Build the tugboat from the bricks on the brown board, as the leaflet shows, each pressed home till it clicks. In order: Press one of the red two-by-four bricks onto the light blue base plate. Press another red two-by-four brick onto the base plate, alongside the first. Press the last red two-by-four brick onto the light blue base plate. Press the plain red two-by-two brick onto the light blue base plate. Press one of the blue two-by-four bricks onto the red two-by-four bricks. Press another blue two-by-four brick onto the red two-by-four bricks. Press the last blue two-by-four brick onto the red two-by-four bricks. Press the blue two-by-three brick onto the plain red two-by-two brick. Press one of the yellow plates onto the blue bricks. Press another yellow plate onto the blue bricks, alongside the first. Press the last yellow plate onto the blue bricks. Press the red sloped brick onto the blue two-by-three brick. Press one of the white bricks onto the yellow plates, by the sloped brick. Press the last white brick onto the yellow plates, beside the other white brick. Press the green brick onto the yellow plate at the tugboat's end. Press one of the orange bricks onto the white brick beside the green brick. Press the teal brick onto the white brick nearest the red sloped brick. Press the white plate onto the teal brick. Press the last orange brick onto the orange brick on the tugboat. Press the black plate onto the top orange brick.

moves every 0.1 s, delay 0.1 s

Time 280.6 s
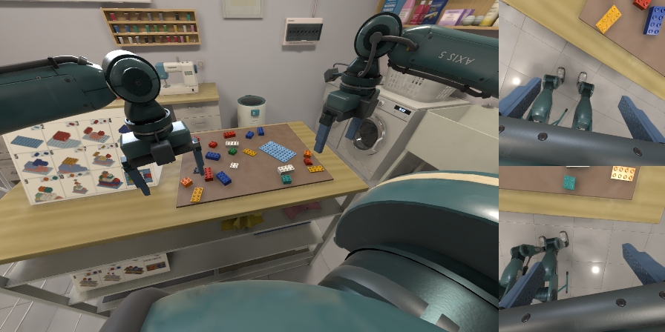C541 R555562342500600500586500551110e614524299 L459573320500600501587499550110e403523269 E470541

hold
E508500
E529500
E559500
E591500
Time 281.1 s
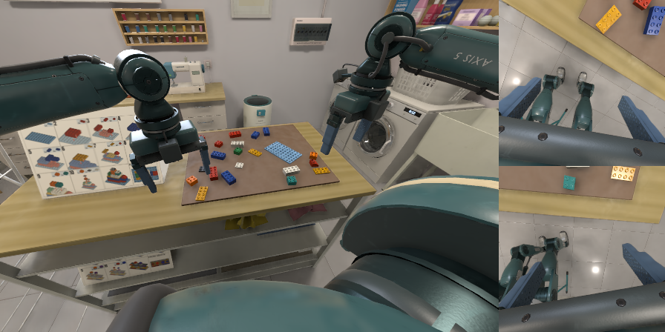C541 R566562336500600500591500542110e620524287 L468573324500600501591499541110e407523279 E475541

E620500
E641500
E652500
E652500
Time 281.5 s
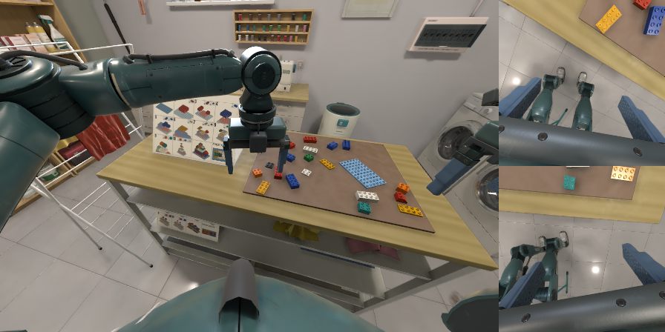C541 R610562286500600500599500488110e630524215 L521573327501600501599499486110e445523320 E507541

E642500
E622500
E593500
E558500
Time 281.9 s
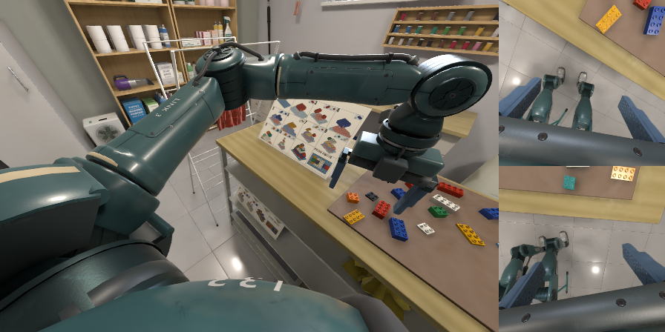C541 R622562219500600500578500437110e601524148 L567573301501600500577499436110e500523336 E539541

hold
hold
hold
hold
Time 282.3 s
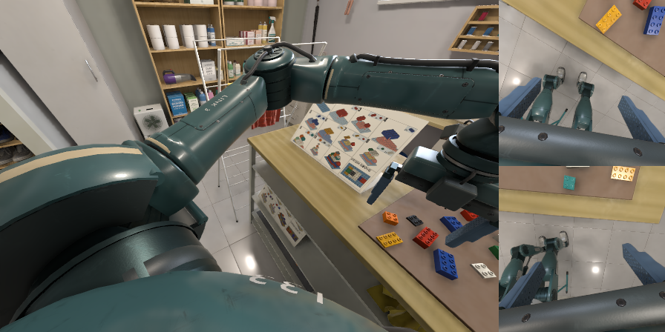C541 R620562206500600500571500429110e592524139 L574573294501600500570499429110e510523335 E545541

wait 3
B501499497
B503498490
B505497481
B507496472
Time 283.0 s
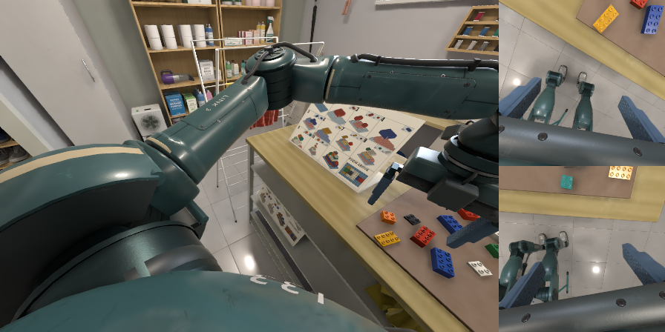C541 R620562206500600500571500429110e592524138 L574573294501600500570499429110e510523335 E545541

B509494463
B511492455
B512491448
B514490442
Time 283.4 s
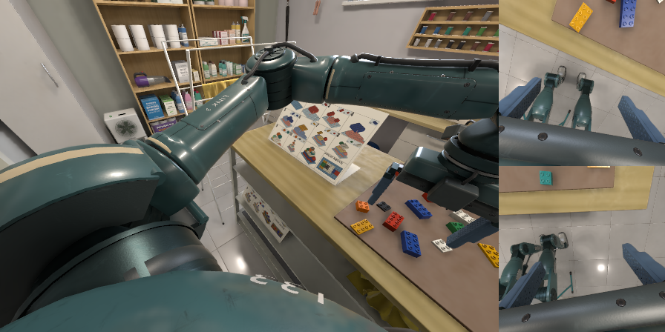C541 R620562206500600500571500429110e592524138 L574573294501600500570499429110e510523335 E545541

B515489436
B517488431
B518487426
B519486422
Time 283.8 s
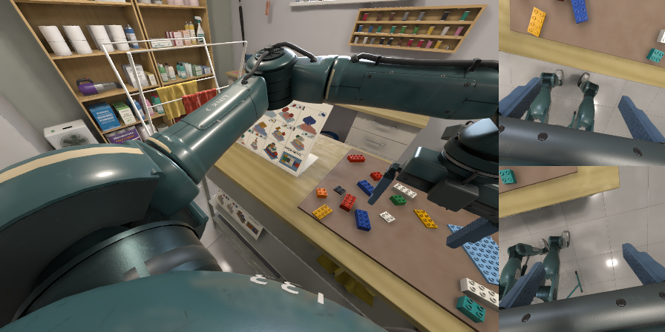C541 R620562206500600500571500429110e592524138 L574573294501600500570499429110e510523335 E545541

B519485420
B519485418
B519485417
B519486417
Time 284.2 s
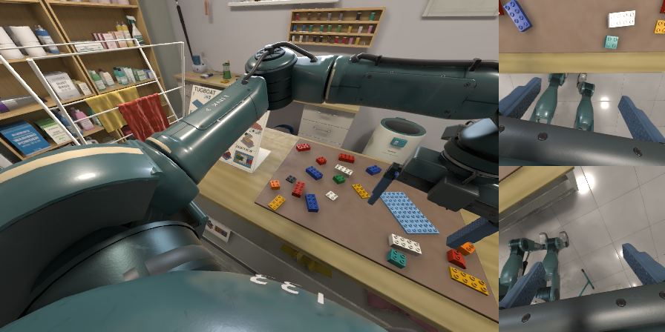C541 R620562206500600500571500429110e592524138 L574573294501600500570499429110e510523335 E545541

B519486418
B519486420
B519486423
B518487428
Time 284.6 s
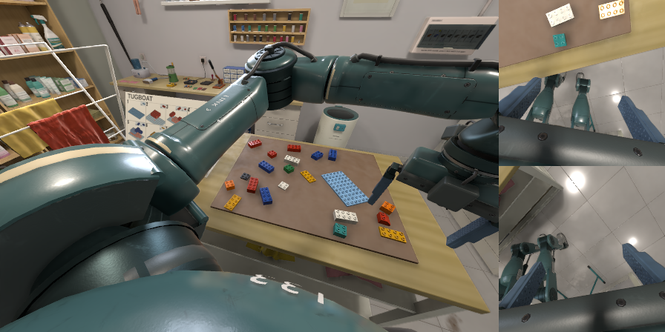C541 R620562206500600500571500429110e592524139 L574573294501600500570499429110e510523335 E545541

B516488432
B515489438
B513490444
B512492451
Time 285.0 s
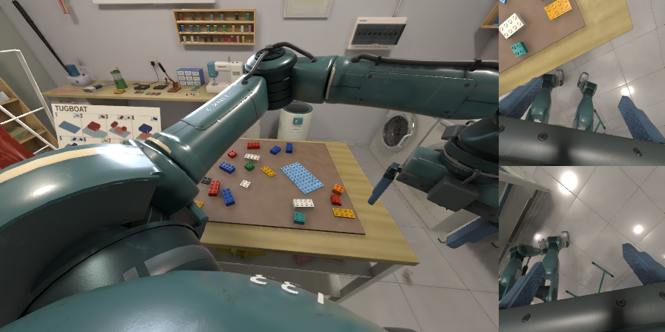C541 R620562207500600500571500429110e592524139 L574573294501600500570499429110e510523335 E545541

B510493458
B508495466
B506496474
B504497483
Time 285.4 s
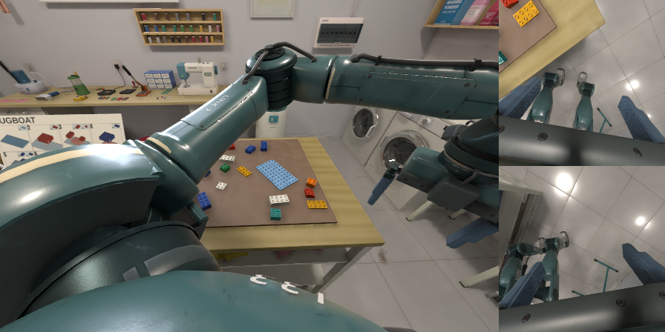C541 R620562207500600500571500429110e592524139 L574573294501600500570499429110e510523335 E545541

B502498492
hold
hold
hold
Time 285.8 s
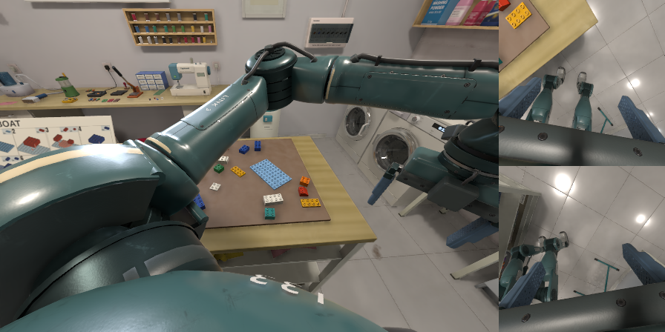C541 R620562206500600500571500429110e592524139 L574573294501600500570499429110e510523335 E545541

hold
hold
R500503500e500503500 L500503500e500503500
R500511500e500511500 L500511500e500511500
R500519500e500519500 L500519500e500519500
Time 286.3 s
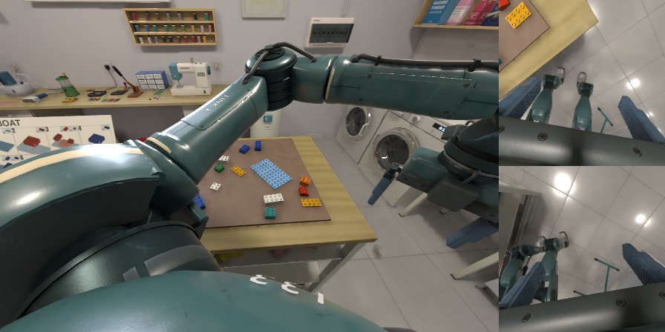C541 R620563206500600500571500429110e592524139 L574573294501600500570499428110e510523335 E545541

R500521500e500522500 L500522500e500522500
R500518500e500519500 L500518500e500519500
R500512500e500513500 L500511500e500512500
L500504500
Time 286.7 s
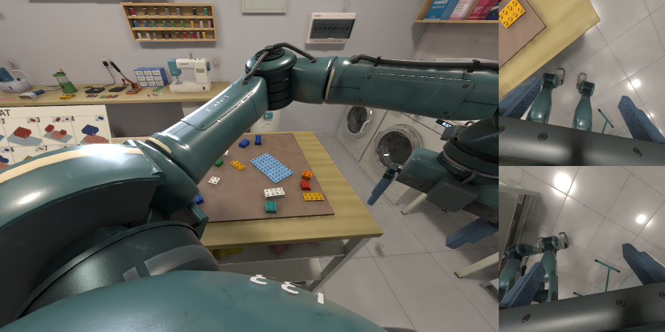C541 R620562206500600500571500429110e592524139 L574573294501600500570499429110e510523335 E545541

hold
hold
hold
L487504505500502500460
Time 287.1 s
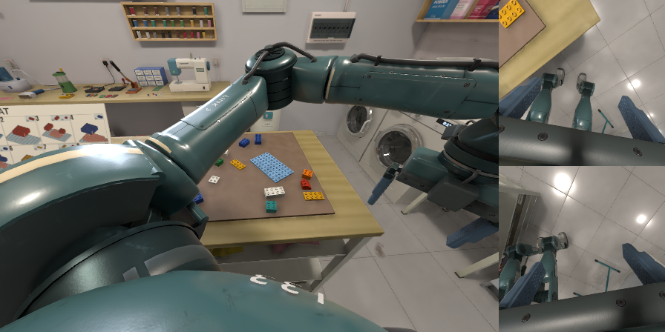C541 R620562206500600500571500429110e592524139 L574573294501600500570499429110e510523335 E545541

L472507511500504500460
L459509517500505500460
L453510519500506500463
L450511520500507501500
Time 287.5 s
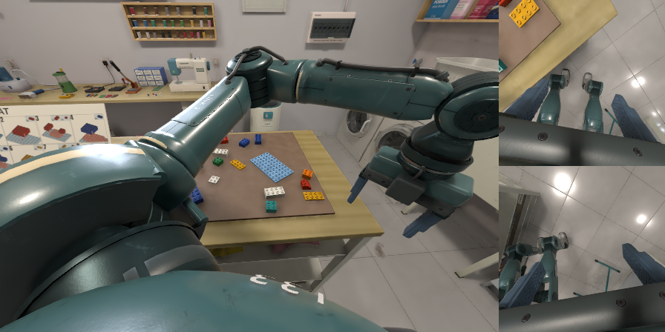C541 R620562206500600500571500429110e592524139 L558577300502600500565499424080e497526345 E545541

L448511520499508501500e450506520
L448511520499508501500
L448511520500507501500
L449512520500507501500
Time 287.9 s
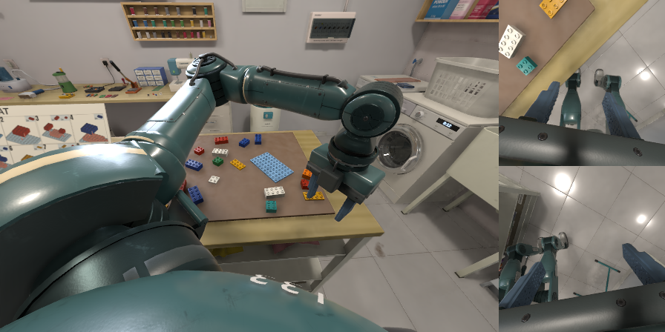C541 R620562206500600500571500429110e592524139 L536581310501600500556499417061e474530353 E545541

L449511520500507501500
L448511520500507500500
L448511520500507500500
L449511520500508501500
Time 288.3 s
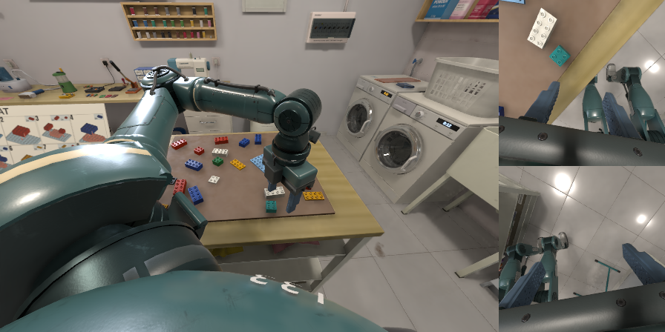C541 R620562206500600500571500429110e592524139 L514586319501600500546499411061e446536352 E545541

L449511520500507501500
L448512520500507501500
L449511520500507501500
L449511520500507501500
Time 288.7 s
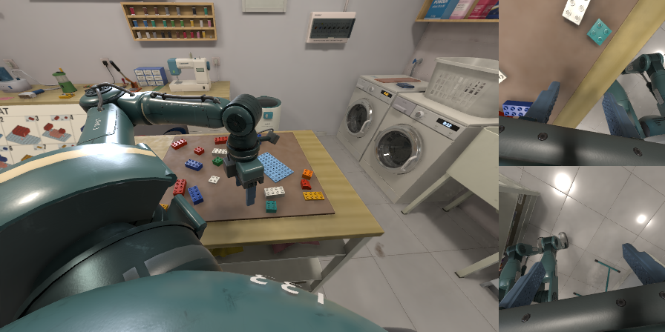C541 R620562206500600500571500429110e592524139 L492591328501600500537500407061e418542340 E545541

L449511520500507500500
L449512520500508500500e454510447
L448512520500508500500e463511447
L449511521500507500500e471509450
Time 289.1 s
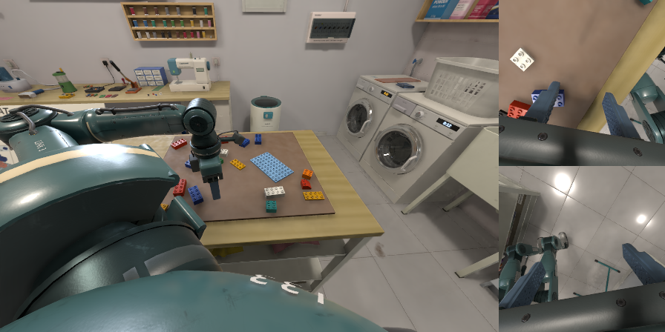C541 R620562206500600500571500429110e592524139 L470596337501600500526499403061e397546318 E545541

L449511520500507500500e476505452
L449512520500507501500e483503459
L450511520501507501500e488501465
L459509517501506500500e491500472
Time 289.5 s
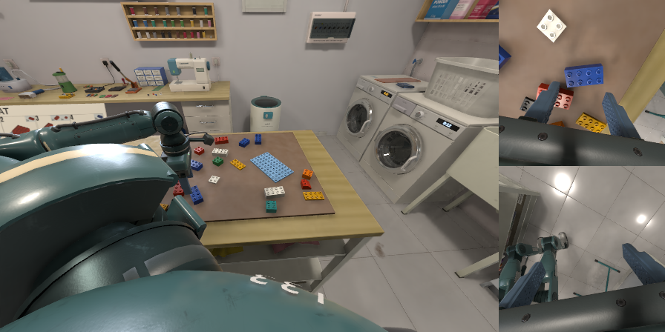C541 R620562207500600500571500429110e592524139 L449601346500600500516499401061e389547300 E545541

L468507512501505500500e496500482
L483503507e498501491
hold
L500500501500500501500
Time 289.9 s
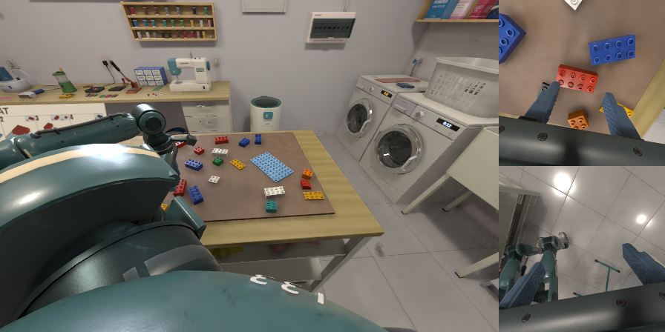C541 R620562207500600500571500429110e592524139 L440603349500600500512500401061e387548295 E545541

hold
L501501501
L502508504500501500500
L503515508
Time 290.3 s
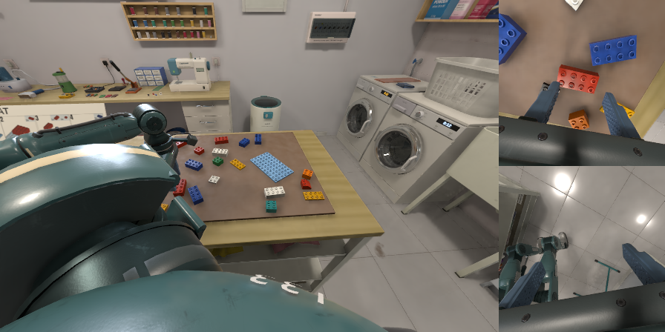C541 R620562207500600500571500429110e592524139 L440604350500600500511500401061e388548296 E545541

L502515507500501500500
L501511502
L500507500
hold
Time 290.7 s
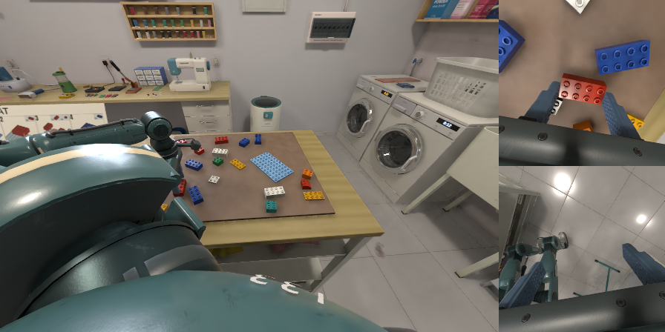C541 R620562207500600500571500429110e592524139 L441609352500600500510500401061e388547298 E545541

L500501500
L500501500500500500460
L500500500500500500460
L500500500500500500460
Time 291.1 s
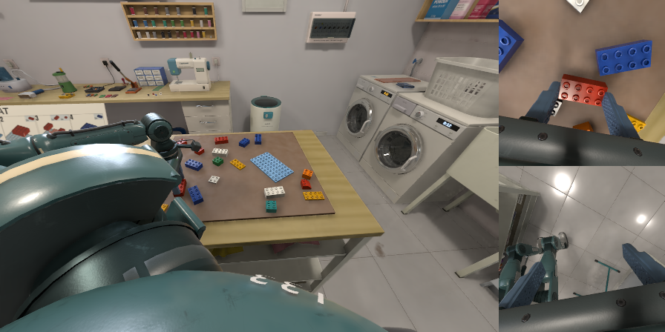C541 R620562207500600500571500429110e592524139 L441610352500600500510500401057e388547298 E545541

L500500500500500500490
L500500500500500500490
L500500500500500500490
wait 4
L500487500500499500500
L502473501500497500500e500502500
L511465504500495500500e503503510
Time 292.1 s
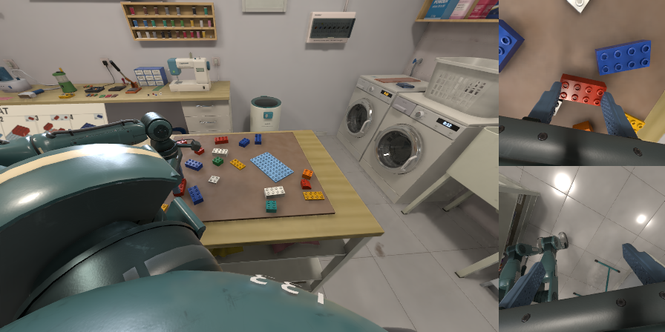C541 R620562206500600500571500429110e592524139 L441606352500600500512500401056e388547298 E545541

L524465509500494500500e509500527
L537478515500493500500e516495542
L546494518499492500500e521494549
L550503520500492500500e527494550
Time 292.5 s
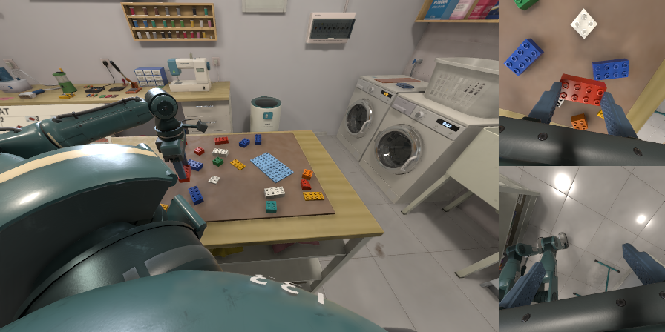C541 R620562207500600500571500429110e593524139 L453594356500600500521500402056e394546314 E545541

L550505520501492500500e531495548
L549504520501492500500
L549505519500492500500
L550505520500492500500
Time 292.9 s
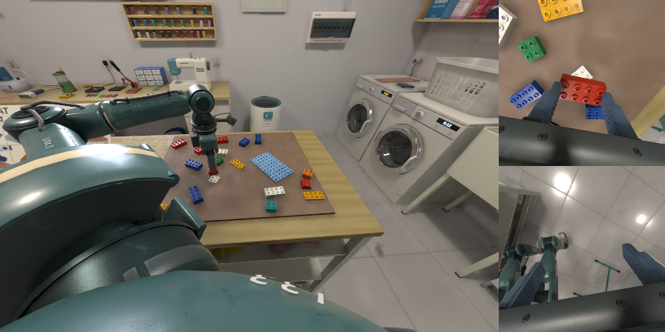C541 R620562207500600500571500429110e592524139 L474596364500600500533500406056e409543333 E545541

L550504520501493500500
L550504520501493500500
L550504520501492500500e547495526
L550504519501492499500e547496523
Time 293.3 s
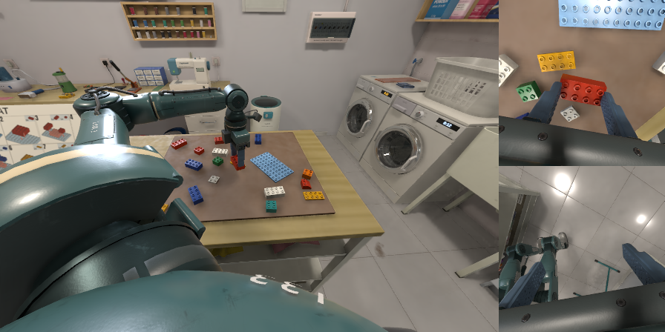C541 R620562206500600500571500429110e592524139 L496598373499600500543500410056e429542347 E545541

L550503520501493499500e548497519
L549505520500493500500e551500516
L546505519501493500500e550500512
L535510514501494500500
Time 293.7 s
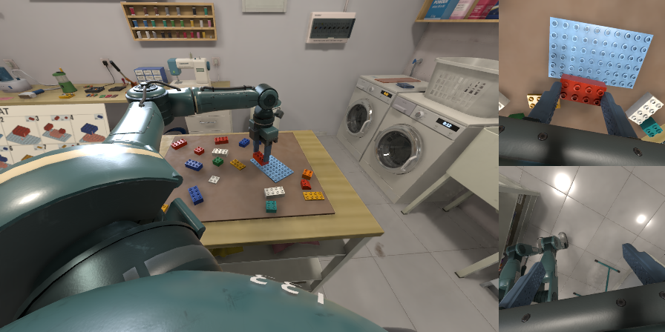C541 R620562206500600500571500429110e592524139 L518600381499600499553500415056e451542354 E545541

L523513509501496499500
L510510504500498499500
hold
hold
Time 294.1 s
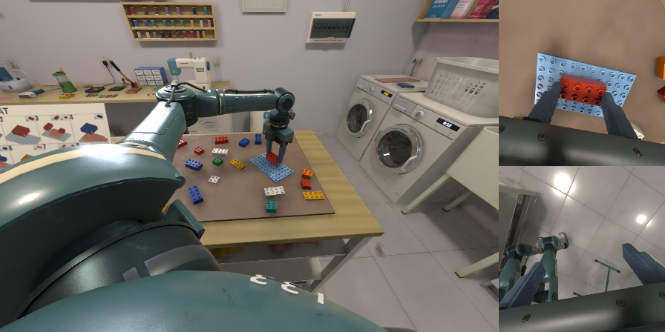C541 R620562206500600500571500429110e592524139 L527604384500600500558500418056e457543354 E545541

L499500500
hold
hold
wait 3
L501503499
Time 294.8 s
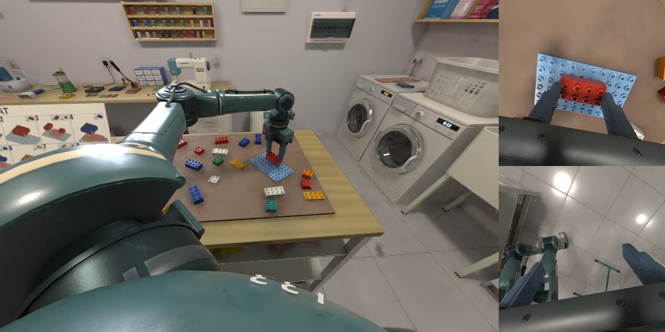C541 R620562206500600500571500429110e592524139 L526604384500600500558500418056e457543354 E545541

L502505497
L502506497
L501506499
L500505501
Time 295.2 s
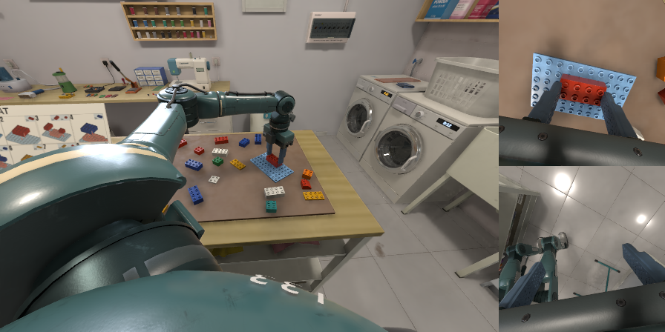C541 R620562206500600500571500429110e592524139 L527606383500600500558500418056e458544354 E545541

L500504501
L500503500
hold
hold
L500501500
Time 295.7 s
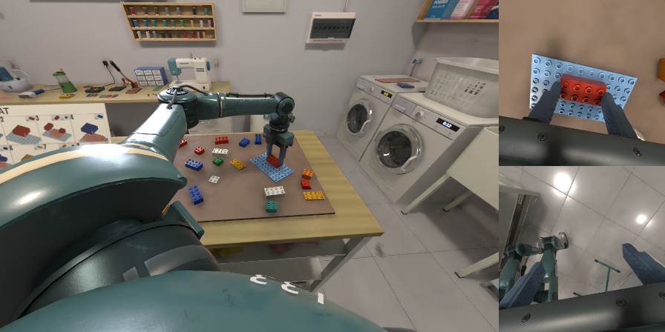C541 R620562207500600500571500429110e593524139 L527607383500600500558499418056e458544355 E545541

L501500500
L501499500
L501500500
L500501500
L500503500
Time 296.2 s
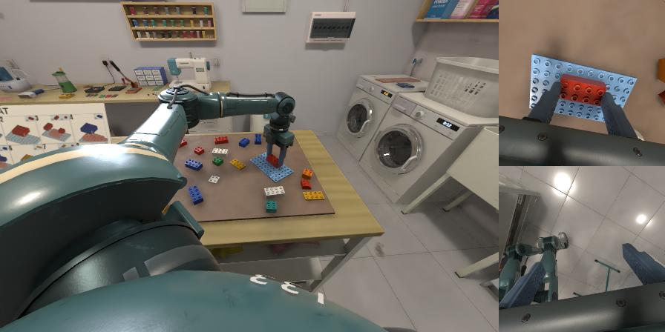C541 R620562206500600500571500429110e592524139 L527607383500600500558500418056e458544354 E545541

L500503500
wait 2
L500507500
L500512500
L499516500
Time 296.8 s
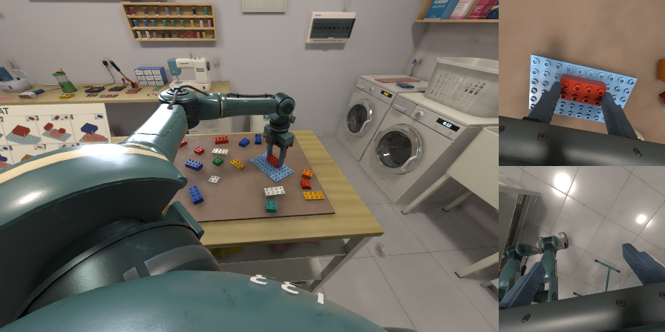C541 R620562207500600500571500429110e593524139 L528607383500600500557500418056e458545355 E545541

L499520500
hold
L499516500499500501500
L499510499
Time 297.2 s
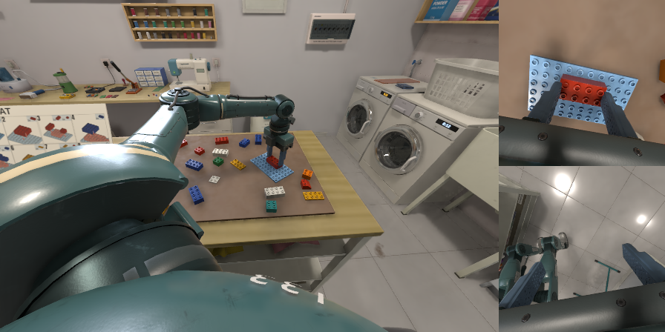C541 R620562207500600500571500429110e593524139 L528608384501600500557500418057e458545355 E545541

L500503499
L500501499
hold
hold
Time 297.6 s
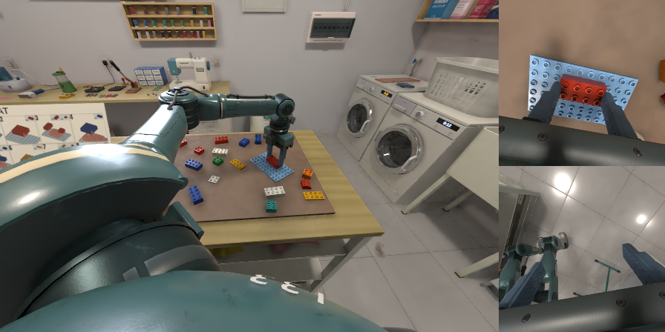C541 R620562206500600500571500429110e592524139 L527608383500600500558500418056e458545354 E545541

hold
L500501500499500500510
L500501500499500500508
hold
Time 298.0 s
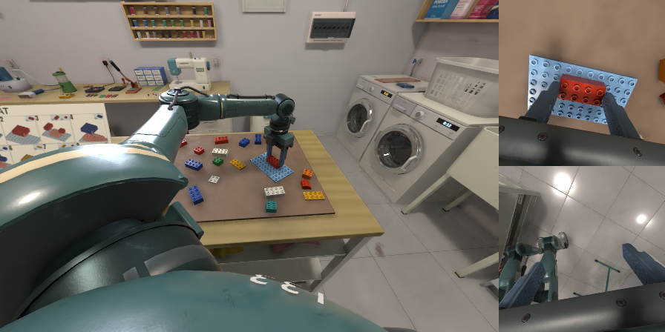C541 R620562206500600500571500429110e592524139 L527608383500600499558499418065e458545355 E545541

hold
L499498500500501500500
L496488501500504500500
L489478504500507500500
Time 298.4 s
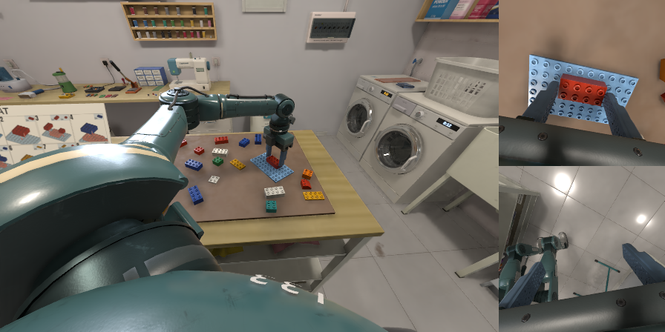C541 R620562206500600500571500429110e592524139 L527606383500600499555499417064e457545354 E545541

L472482509500512500500e477490496
L456492514500516500497
L449500516500517500500
L448502517500518500500
